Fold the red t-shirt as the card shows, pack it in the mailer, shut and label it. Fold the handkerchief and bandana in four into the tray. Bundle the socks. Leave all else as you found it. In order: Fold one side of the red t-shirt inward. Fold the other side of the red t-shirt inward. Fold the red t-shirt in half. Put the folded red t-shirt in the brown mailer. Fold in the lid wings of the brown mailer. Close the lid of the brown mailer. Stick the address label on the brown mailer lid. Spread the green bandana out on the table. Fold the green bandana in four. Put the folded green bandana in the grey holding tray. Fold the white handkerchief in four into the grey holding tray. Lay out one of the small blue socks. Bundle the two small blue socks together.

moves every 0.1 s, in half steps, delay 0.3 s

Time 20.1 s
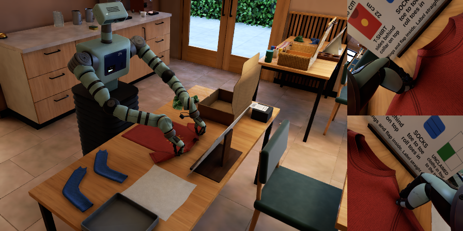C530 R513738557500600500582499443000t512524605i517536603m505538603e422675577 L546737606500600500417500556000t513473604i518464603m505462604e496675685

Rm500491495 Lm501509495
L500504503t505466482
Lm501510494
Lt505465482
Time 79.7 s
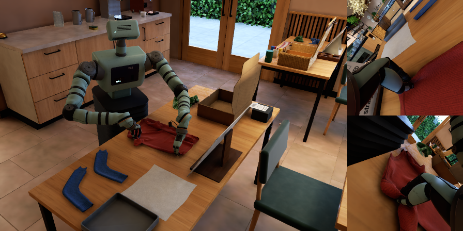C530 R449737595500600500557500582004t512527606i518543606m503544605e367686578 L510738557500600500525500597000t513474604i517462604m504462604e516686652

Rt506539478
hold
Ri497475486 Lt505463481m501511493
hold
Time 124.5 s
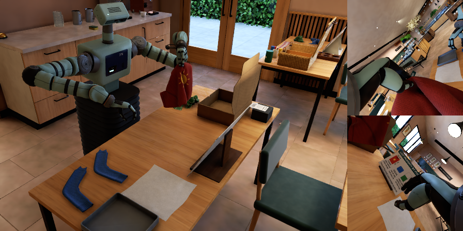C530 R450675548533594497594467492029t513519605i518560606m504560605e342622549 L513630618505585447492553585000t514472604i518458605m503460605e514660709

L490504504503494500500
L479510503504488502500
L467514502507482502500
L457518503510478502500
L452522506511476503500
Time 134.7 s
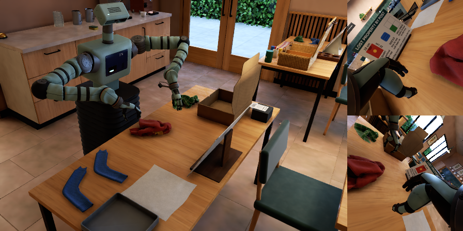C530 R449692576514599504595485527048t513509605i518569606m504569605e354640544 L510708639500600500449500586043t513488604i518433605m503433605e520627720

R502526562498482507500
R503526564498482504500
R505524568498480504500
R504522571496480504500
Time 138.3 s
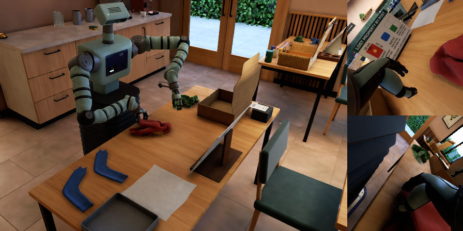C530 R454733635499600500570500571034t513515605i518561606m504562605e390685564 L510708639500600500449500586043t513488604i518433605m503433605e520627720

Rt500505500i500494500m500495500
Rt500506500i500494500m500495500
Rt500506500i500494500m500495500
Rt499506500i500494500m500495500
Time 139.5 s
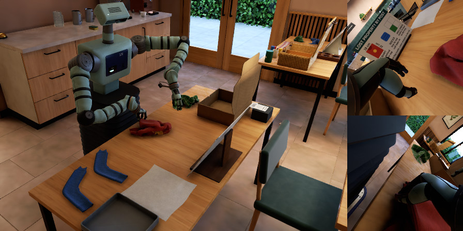C530 R454733635499600500570500571000t512531606i519543606m504544606e390685564 L510708639500600500449500586043t513488604i518433605m503433605e520627720

Rt502520493i498488495m500494496
Rt504534485i497480489m501491493
Rt506542477i496474485m501488492
Ri495474485
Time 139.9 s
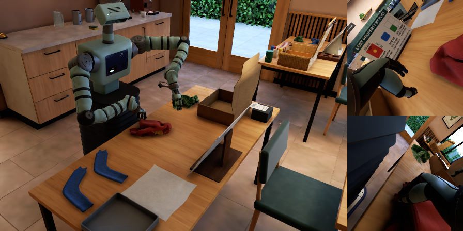C530 R454733635499600500570500571000t512532606i519542606m503542606e390685564 L510708639500600500449500586043t513488604i518433605m503433605e520627720

hold
hold
hold
hold
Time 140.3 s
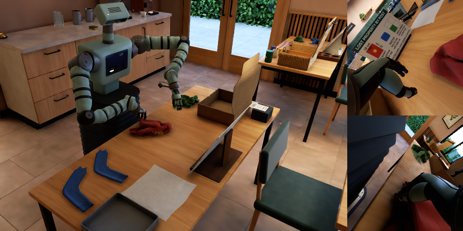C530 R454733635499600500570500571000t511534606i518542606m504543606e390685564 L510708639500600500449500586043t513488604i518433605m503433605e520627720

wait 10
R499488499
R498478494
R496470490
R497462487
R497458481
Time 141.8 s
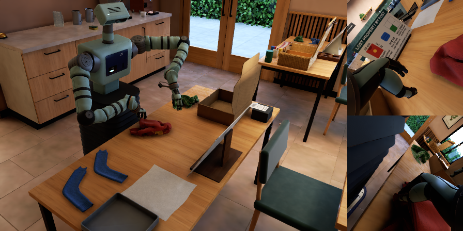C530 R454730634499600500570500571000t511534606i518542606m504543606e390684563 L510708639500600500449500586043t513488604i518433605m503433605e520627720

R497458479
R497462476
R497466473500502500500
R497468473500506500500
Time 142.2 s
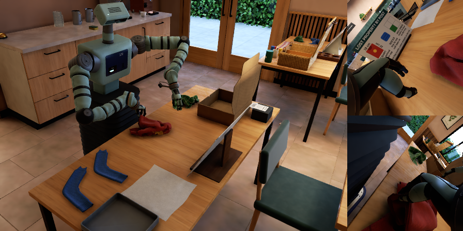C530 R453723631500600500570500571000t511534606i518542606m504543606e390678558 L510708639500600500449500586043t513488604i518433605m503433605e520627720

R497470470500510500500
R498470464500514500500
R498472462500516500500
R498474462500518500500
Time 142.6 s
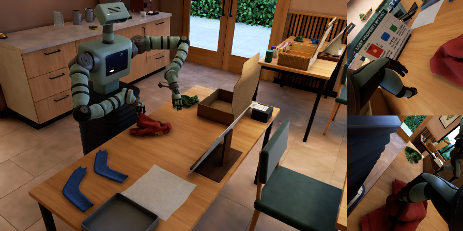C530 R453716624500600500573500568000t511534606i518542606m504543606e388672553 L510708639500600500449500586043t513488604i518433605m503433605e520627720

R498474459499522499500
R500476455499524499500
R500478452500528500500
R499482450500530500500
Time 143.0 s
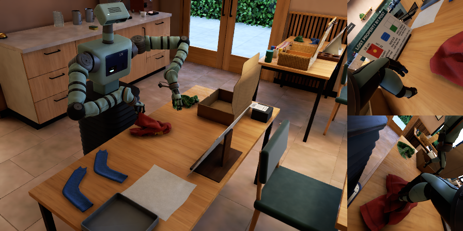C530 R453710615500600500582500557000t511534606i518542605m504543606e383667549 L510708639500600500449500586043t513488604i518433605m503433605e520627720

R499484450499532501500
R500486452497532500500e473492497
R500490455499528499500
R501494465500522500500
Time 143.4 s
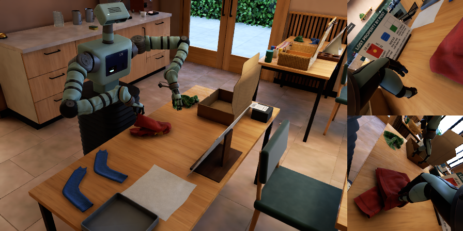C530 R453706604500600500593500537000t511534606i518542605m504543606e376662547 L510708639500600500449500586043t513488604i518433605m503433605e520627720

R499496474500518500500
R499496487
hold
hold
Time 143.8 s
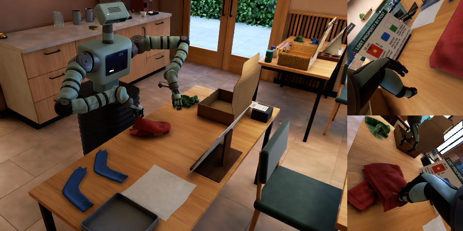C530 R453705595500600500598500519000t511534606i518542605m504543606e371661546 L510708639500600500449500586043t513488604i518433605m503433605e519627720

hold
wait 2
R506484500499504499500
R515470502499506499500
R524460503500508500500
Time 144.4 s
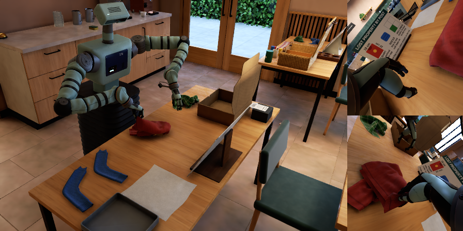C530 R454705595500600500598500519000t511534606i518542605m504543606e371661546 L510708639500600500449500586043t513488604i518433605m503433605e519627720

R531450502500510500500
R538444501500512500500
R543444500500514500500
R543448497500514500500
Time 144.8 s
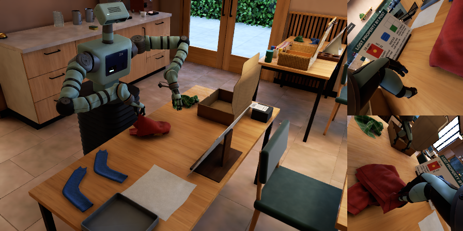C530 R459697595500600500599500513000t511534606i518542605m504543606e378658545 L510708639500600500449500586043t513488604i518433605m503433605e519627720

R543454494500514500500
R542460490499512499500
R540468488499512499500
R539478484500512500500
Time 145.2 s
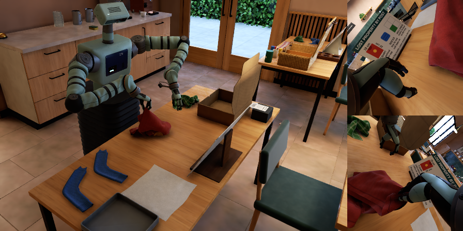C530 R467687594500600500600500503000t511534606i518542605m504543606e390652545 L510708639500600500449500586043t513488604i518433605m503433605e519627720

R538486480500512500500
R538496474499512499500
R540502473499512499500
R542508468499512499500
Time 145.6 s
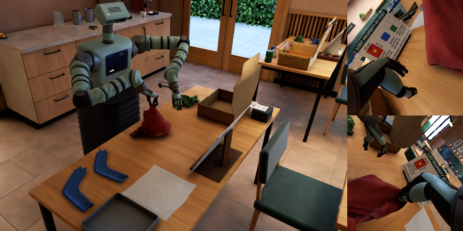C530 R477682591499600500600501494000t511534606i518542605m504543606e397649546 L510708639500600500449500586043t513488604i518433605m503433605e519627720

R543516467499510499500
R544520466499510499500
R545524463499510499500
R545528463499510499500
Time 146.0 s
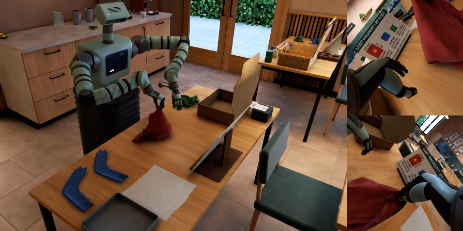C530 R487684584499600500599500485000t511534605i519542605m504543606e402651548 L510708639500600500449500586043t513488604i518433605m503433605e519627720

R540530464500510497500
R537530467500510497500
R535532467499510499500
R529534469499510499500
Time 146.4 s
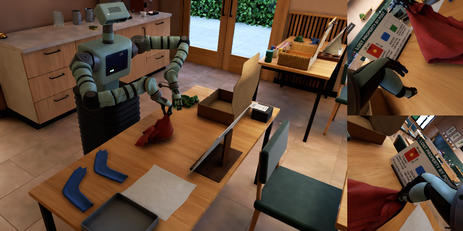C530 R497690576499600500597501478000t511534605i519542605m504543606e407654551 L510708639500600500449500586043t513488604i518433605m503433605e519627720

R524534473499508499500
R521536473499508499500
R520540471499508499500
R516544470499508499500
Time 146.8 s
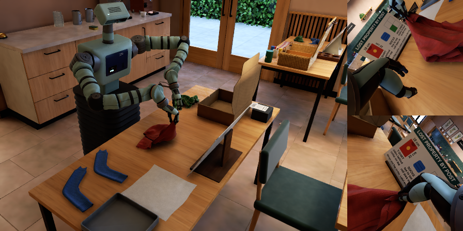C530 R505698568499600500596501471000t511534605i519542605m504543606e412657554 L510708639500600500449500586043t513488604i518433605m503433605e519627720

R512546471499508499500
R510550469499508499500
R509552471499508499500
R504550475499506499500
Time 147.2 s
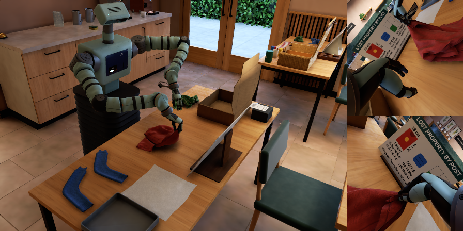C530 R510707562499600500594501465000t511534605i519542605m504543606e414661558 L510708639500600500449500586043t513488604i518433605m503433605e519627720

R501544477499506499500
R501534483
R498524489499502499500
R498512494
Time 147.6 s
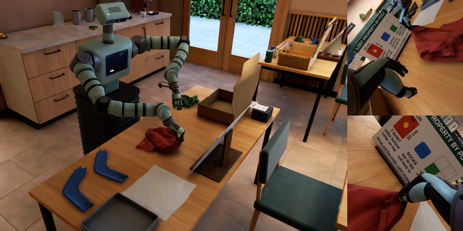C530 R512719555499600500592501460000t511534605i519542605m503543606e417665562 L510708639500600500449500586043t513488604i518433605m503433605e519627720

hold
hold
R497496503
hold
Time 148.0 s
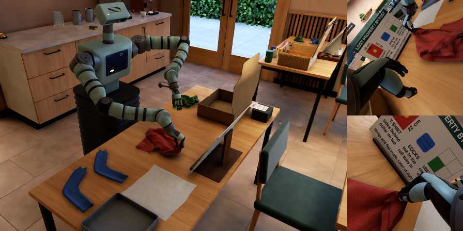C530 R512724553500600500591500459000t511534605i519542605m503543606e417666563 L510708639500600500449500586043t513488604i518433605m503433605e519627720

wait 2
L491496492500504500500t500499500i500501500m500501500
L481498485500508500500
L473498476500514500500
L466498468500518500500
